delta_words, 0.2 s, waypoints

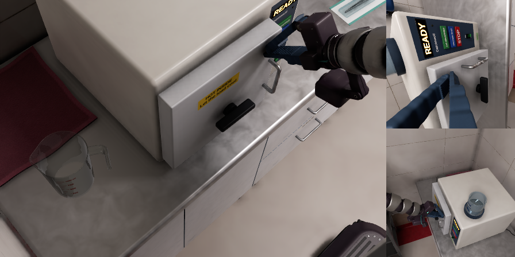R 188 817 668, -50 66 55, 45 75 -49, 0. Camera 2009, 2 87 50, 100 -2 0

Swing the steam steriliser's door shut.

R left 8 up 1 away 7 ccw 1 tipleft 1
